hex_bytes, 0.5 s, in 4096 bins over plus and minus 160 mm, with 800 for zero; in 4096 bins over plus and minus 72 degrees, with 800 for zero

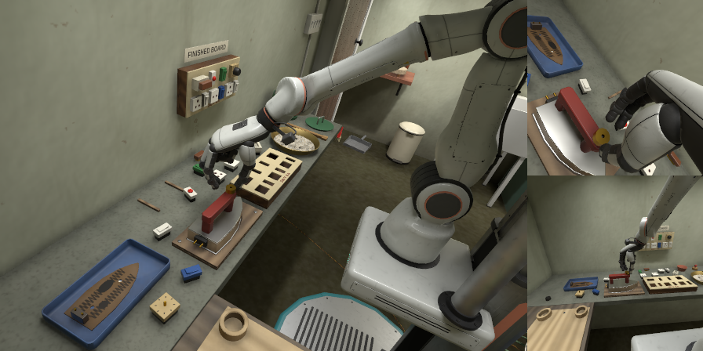R -14 502 681, -1 100 0, -100 -1 -2, 38, tips 20 35 177, 33 94 178, 9 94 178, -14 57 94, -30 56 85. Camera 642, 10 56 82, 99 -17 0

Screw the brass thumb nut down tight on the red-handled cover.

8747887FF800800800C3B80B8217F5800800800800800800800800800800800800
